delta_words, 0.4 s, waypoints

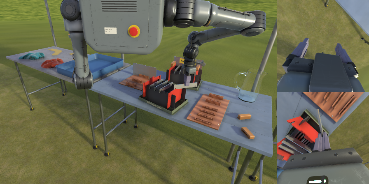R 314 484 1006, 1 100 0, 25 0 -97, 4. L -413 550 1188, 0 100 0, 99 0 -17, 94. Base. Camera 1592, 0 48 88, 100 0 0

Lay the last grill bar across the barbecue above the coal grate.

R left 55 away 71 ccw 25 close 4 L right 0 tipaway 0 B500500500
